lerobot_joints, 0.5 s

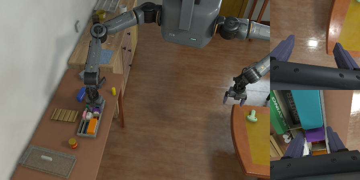R joints 83 46 -111 67 -64 5 99, 547 -413 730, 0 0 -100, -25 97 0, 55. L joints 64 97 -106 137 -56 -27 129, 187 399 746, 0 0 -100, -14 99 0, 94. Torso joints 579. Base. Camera 1331 202 1974, -62 -26 -74, -37 93 -2
{"right_j1.pos": 82.8, "right_j2.pos": 45.6, "right_j3.pos": -111.1, "right_j4.pos": 66.8, "right_j5.pos": -64.0, "right_j6.pos": 5.4, "right_j7.pos": 98.9, "right_grip.pos": 58, "left_j1.pos": 63.6, "left_j2.pos": 97.1, "left_j3.pos": -105.9, "left_j4.pos": 136.6, "left_j5.pos": -56.0, "left_j6.pos": -26.6, "left_j7.pos": 128.9, "left_grip.pos": 100, "t1.pos": 579.2, "forward.pos": 0.0, "left.pos": 0.0, "turn_left.pos": 0.0}

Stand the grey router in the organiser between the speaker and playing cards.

{"right_j1.pos": 85.0, "right_j2.pos": 46.8, "right_j3.pos": -110.5, "right_j4.pos": 69.0, "right_j5.pos": -66.3, "right_j6.pos": 5.3, "right_j7.pos": 98.1, "right_grip.pos": 59, "left_j1.pos": 63.6, "left_j2.pos": 97.0, "left_j3.pos": -105.9, "left_j4.pos": 136.6, "left_j5.pos": -56.0, "left_j6.pos": -26.6, "left_j7.pos": 129.0, "left_grip.pos": 100, "t1.pos": 579.3, "forward.pos": 0.0, "left.pos": -0.1, "turn_left.pos": 0.0}
